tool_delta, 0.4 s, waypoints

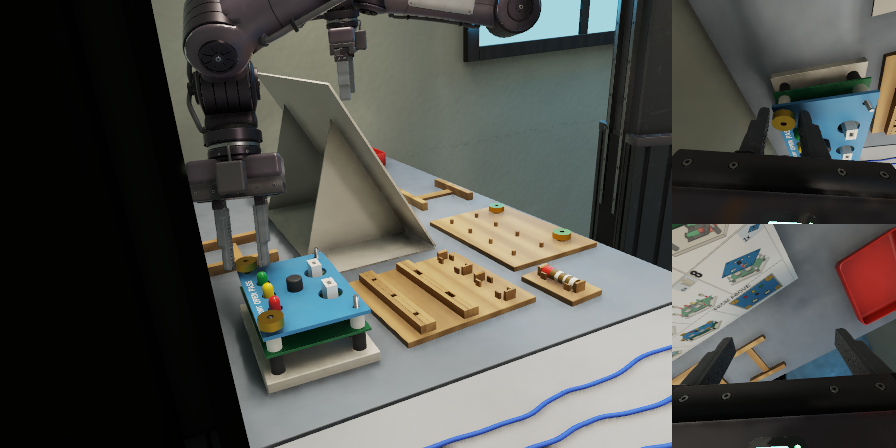R 14 111 1054, 0 100 0, 10 0 99, 110. L -131 242 546, 2 94 -34, 100 -1 4, 31. Base. Camera 322, -3 36 93, 100 9 0

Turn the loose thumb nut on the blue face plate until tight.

R499499499500500500500 L499500500501500502469 B500500500
